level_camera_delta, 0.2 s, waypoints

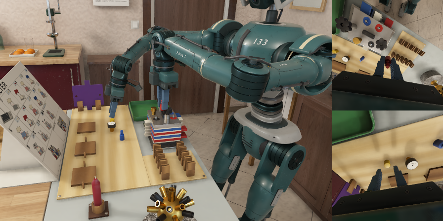R -214 473 1009, -24 97 -6, 24 0 -97, 33. L -3 349 817, 0 100 -1, 48 0 -88, 17. Base. Camera 522, 1 41 91, 100 -2 0

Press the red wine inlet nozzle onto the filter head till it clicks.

R500500500 L527480548501500499483 B500500500
